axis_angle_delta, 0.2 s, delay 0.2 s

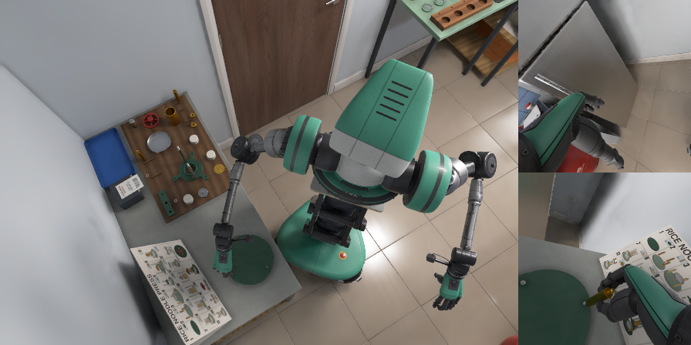R 426 -358 116, 0 -1 -100, 97 25 0, 11, tips 15 35 124, 24 63 126, 6 58 125, -10 43 56, -22 42 50. L 234 441 119, -1 0 -100, -98 -17 1, 96, tips 15 12 123, 21 -106 124, 4 -106 125, -13 -107 122, -28 -104 102. Base. Camera 551 -97 1609, -35 -18 -92, -35 94 -5

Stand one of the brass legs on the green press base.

right position: 0.1 0.1 -0.4; gripper: 0.0; thumb: 0.2 1.5 -0.5; index: -0.2 -1.2 -0.4; middle: 0.0 -0.4 -0.2; ring: 0.0 0.0 0.0; little: 0.1 -0.1 0.1
left position: 0.0 0.0 0.0
base: 0.0 0.0 0.0
